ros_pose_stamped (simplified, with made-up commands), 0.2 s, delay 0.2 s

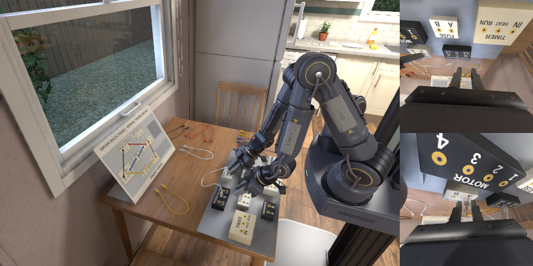R 497 44 59, 55 33 -77, -51 86 1, 22. L 428 237 143, 60 -3 -80, 4 100 -1, 22. Base. Camera 363 881 837, 28 -78 -56, -94 -35 2
right_pose: {position: {x: 0.4975, y: 0.0444, z: 0.0588}, orientation: {x: -0.247, y: 0.908, z: 0.094, w: 0.326}}
right_gripper: {position: 0.0215}
left_pose: {position: {x: 0.4278, y: 0.2370, z: 0.1432}, orientation: {x: 0.020, y: 0.949, z: -0.009, w: 0.316}}
left_gripper: {position: 0.0221}
base: {forward: 0.0000, left: 0.0000, turn_left: 0.000}

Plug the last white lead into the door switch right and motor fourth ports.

right_pose: {position: {x: 0.4597, y: 0.0185, z: 0.0984}, orientation: {x: -0.250, y: 0.907, z: 0.092, w: 0.327}}
left_pose: {position: {x: 0.4277, y: 0.2370, z: 0.1432}, orientation: {x: 0.020, y: 0.949, z: -0.009, w: 0.316}}
